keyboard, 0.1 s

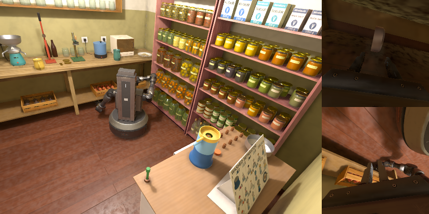R -363 1311 2322, -46 88 10, 1 12 -99, 16. L -949 1635 2492, -59 14 79, 80 0 60, 58. Base. Camera 1685, 6 55 83, 99 -11 0

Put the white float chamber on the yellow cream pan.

B 8 0 0.3
